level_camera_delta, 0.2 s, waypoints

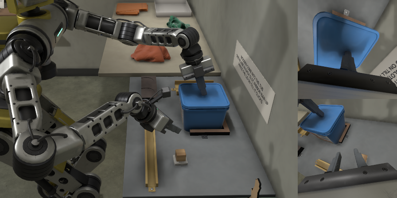R 77 605 809, 63 67 40, 54 0 -84, 40. L 200 585 991, 32 94 -13, 94 -31 11, 0. Base. Camera 716, 0 53 85, 100 0 0

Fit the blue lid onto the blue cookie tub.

R500501500500500500500 L501515500500500501500 B500500500
